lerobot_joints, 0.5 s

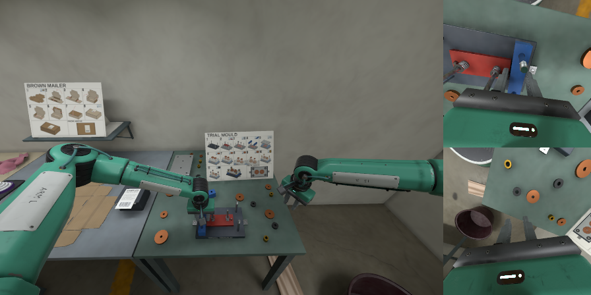R joints 100 57 -119 116 -95 69 -67, 502 -294 157, 0 -1 -100, 81 58 0, 26. L joints 87 24 -119 104 78 -62 84, 501 81 53, 0 1 -100, -1 100 1, 38. Torso joints 712. Base. Camera 143 -2 719, 81 -1 -59, -1 -100 0
{"right_j1.pos": 99.7, "right_j2.pos": 57.0, "right_j3.pos": -119.1, "right_j4.pos": 116.2, "right_j5.pos": -95.0, "right_j6.pos": 69.1, "right_j7.pos": -66.8, "right_grip.pos": 24, "left_j1.pos": 86.9, "left_j2.pos": 24.5, "left_j3.pos": -119.1, "left_j4.pos": 104.4, "left_j5.pos": 78.1, "left_j6.pos": -61.8, "left_j7.pos": 84.2, "left_grip.pos": 34, "t1.pos": 712.3, "forward.pos": 0.0, "left.pos": 0.0, "turn_left.pos": 0.0}

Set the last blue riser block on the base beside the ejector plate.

{"right_j1.pos": 100.0, "right_j2.pos": 57.2, "right_j3.pos": -118.9, "right_j4.pos": 116.3, "right_j5.pos": -94.7, "right_j6.pos": 69.5, "right_j7.pos": -66.9, "right_grip.pos": 24, "left_j1.pos": 94.4, "left_j2.pos": 27.0, "left_j3.pos": -114.9, "left_j4.pos": 109.8, "left_j5.pos": 85.3, "left_j6.pos": -67.4, "left_j7.pos": 82.9, "left_grip.pos": 34, "t1.pos": 709.1, "forward.pos": 0.0, "left.pos": 0.0, "turn_left.pos": 0.0}
